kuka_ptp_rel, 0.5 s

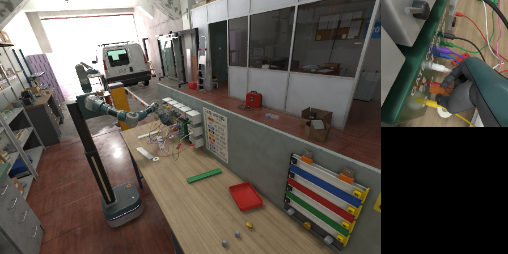R joints 57 42 -66 87 31 -88 148, 656 -254 1030, 52 19 -83, -5 -97 -26, 3, tips 16 34 124, 16 60 125, 7 45 65, -10 42 57, -22 41 52. Torso joints 866. Base. Camera 80 -1814 1763, 40 80 -44, 86 -49 -11

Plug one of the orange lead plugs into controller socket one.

PTP_REL {A1 0.25, A2 -0.59, A3 0.06, A4 -1.11, A5 -0.06, A6 0.30, A7 -0.44}
GRIP(0.2)
